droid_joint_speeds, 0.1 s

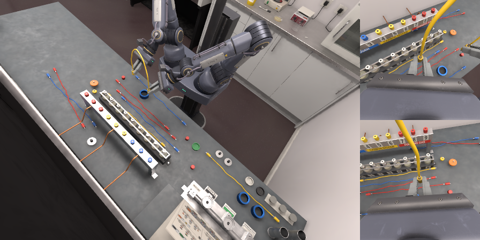R joints -11 9 18 137 -95 39 105, 422 -140 204, 71 -5 -70, -7 -100 0, 11. L joints -17 14 6 122 -33 10 12, 464 36 231, 57 -42 -71, -58 -81 2, 12. Torso joints 522. Base. Camera 904 463 956, -49 -24 -84, -67 72 18

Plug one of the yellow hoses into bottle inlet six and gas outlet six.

[0.06, 0.18, -0.07, -0.20, -0.10, -0.05, -0.05, 1.00, 1.52, 0.33, 1.43, -0.40, 0.78, 0.30, -1.56, 1.00, 0.000, 0.000, 0.000, 0.00]
